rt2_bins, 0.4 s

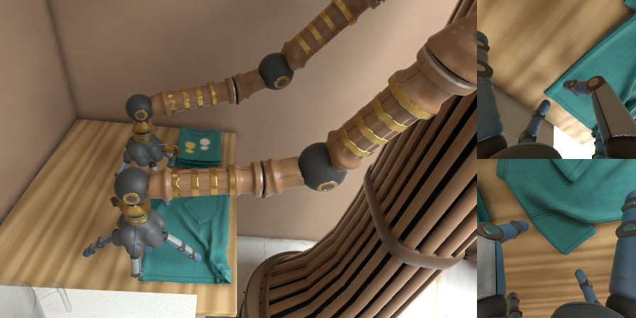R 722 -58 63, 0 0 -100, 73 68 0, 139, tips 0 -84 179, 146 0 158, 0 75 179, -147 0 157. L 635 234 52, 0 0 -100, 13 -99 0, 44, tips 0 32 179, 146 0 158, 0 -32 179, -146 0 157. Camera 415 692 827, 1 -77 -63, -99 -10 12

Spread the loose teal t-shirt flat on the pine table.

0 129 128 121 128 128 126 114 128 137 128 128 128 128 128 116 128 128 128 128 129 128 124 128 128 128 198 128 128 128 128 128 128 128 128 128 128 128 128
